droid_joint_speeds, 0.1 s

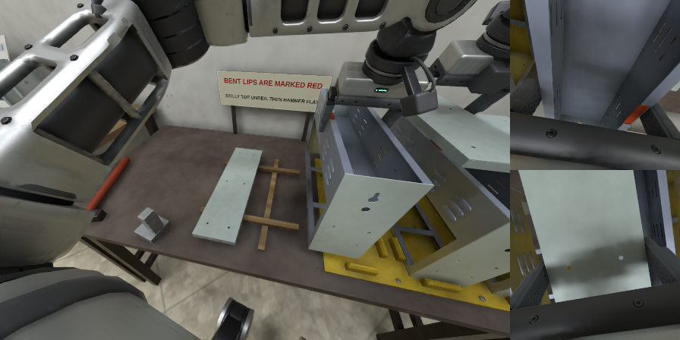R joints 104 31 -78 74 86 -95 31, 577 -169 273, 33 7 -94, 21 -98 0, 108. L joints 116 6 -96 78 96 -90 84, 495 -21 248, 33 7 -94, -21 98 0, 100. Torso joints 222. Base. Camera 117 33 421, 68 29 -67, 40 -92 0

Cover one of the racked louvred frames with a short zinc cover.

[-0.01, 0.15, 0.00, -0.40, -0.02, 0.04, -0.55, 0.11, -0.11, -0.71, -0.02, -0.90, -0.03, 0.01, -0.19, 0.18, -0.003, 0.000, 0.000, 0.00]
